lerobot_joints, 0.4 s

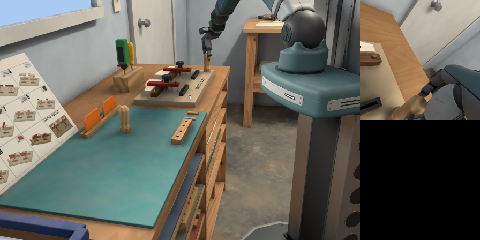R joints 89 53 75 13 0, 94 -725 902, -1 -4 -100, 1 -100 4, 17, tips 16 26 125, 14 73 126, 6 44 72. Torso joints 635. Base. Camera 671 857 1284, -24 -89 -39, -96 27 -3
{"j1.pos": 89.2, "j2.pos": 52.7, "j3.pos": 74.7, "j4.pos": 13.2, "j5.pos": 0.3, "grip.pos": 18, "thumb_x.pos": 15.8, "thumb_y.pos": 26.1, "thumb_z.pos": 125.0, "index_x.pos": 14.3, "index_y.pos": 73.0, "index_z.pos": 125.6, "middle_x.pos": 6.5, "middle_y.pos": 43.5, "middle_z.pos": 72.3, "t1.pos": 634.7, "forward.pos": 0.0, "left.pos": 0.0, "turn_left.pos": 0.0}

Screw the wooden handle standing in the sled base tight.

{"j1.pos": 89.2, "j2.pos": 52.8, "j3.pos": 74.6, "j4.pos": 13.2, "j5.pos": 0.3, "grip.pos": 15, "thumb_x.pos": -3.2, "thumb_y.pos": 30.0, "thumb_z.pos": 124.8, "index_x.pos": 33.3, "index_y.pos": 69.7, "index_z.pos": 125.6, "middle_x.pos": 6.4, "middle_y.pos": 43.5, "middle_z.pos": 72.5, "t1.pos": 634.7, "forward.pos": 0.0, "left.pos": 0.0, "turn_left.pos": 0.0}
